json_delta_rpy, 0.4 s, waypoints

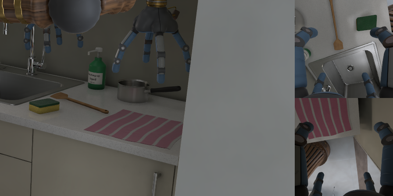R 754 -220 256, 7 4 -100, -17 -98 -5, 195, tips 0 -110 179, 109 0 179, 0 109 179, -109 0 179. L 563 318 222, 13 -6 -99, -39 -92 0, 178, tips 0 99 179, 99 0 179, 0 -99 179, -99 0 179. Camera 210 -1531 535, 37 89 -26, 93 -35 10

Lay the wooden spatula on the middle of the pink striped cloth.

{"right": {"position": {"x": -72.7, "y": -43.0, "z": 0.4}, "rotation": {"roll": 0.1, "pitch": 0.2, "yaw": 0.0}}, "left": {"position": {"x": 48.0, "y": -54.1, "z": -25.8}, "rotation": {"roll": 0.2, "pitch": -7.4, "yaw": 2.5}, "grip": 0.79, "thumb": {"thumb_x": 0.0, "thumb_y": -9.3, "thumb_z": 0.1}, "index": {"index_x": -16.8, "index_y": 0.0, "index_z": 0.0}, "middle": {"middle_x": 0.0, "middle_y": 16.8, "middle_z": 0.0}, "ring": {"ring_x": 16.8, "ring_y": 0.0, "ring_z": 0.0}}}
